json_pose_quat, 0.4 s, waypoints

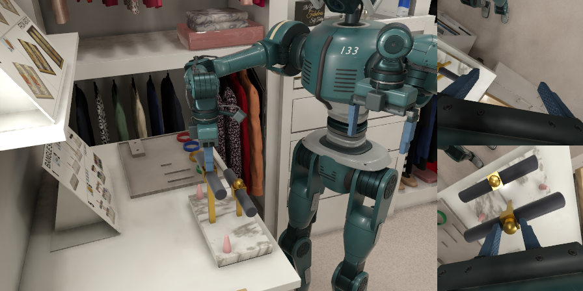R 516 -67 222, 0 0 -100, 57 82 0, 36. L 308 267 338, 0 0 -100, 0 100 0, 110. Base. Camera 1034 617 710, -56 -69 -46, -77 64 -4
{"right": {"position": [0.516, -0.067, 0.222], "rotation": [0.002, -0.296, -0.955, 0.001], "gripper": 0.036}, "left": {"position": [0.308, 0.267, 0.338], "rotation": [0.000, -0.001, 1.000, 0.000], "gripper": 0.110}, "base": [0.000, 0.000, 0.000]}

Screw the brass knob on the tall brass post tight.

{"right": {"position": [0.516, -0.068, 0.223], "rotation": [0.001, 0.146, -0.989, 0.002]}}
